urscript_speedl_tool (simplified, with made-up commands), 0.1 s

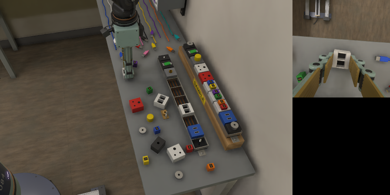R -67 775 765, 0 100 0, -19 0 98, 43. Base. Camera 817, 1 78 62, 100 -1 0

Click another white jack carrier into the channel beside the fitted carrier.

speedl(in_tool([-0.023, -0.035, -0.070, 0.00, 0.00, -0.26]), a=5)
rq_move(207)
set_base([0.000, 0.000, 0.00])
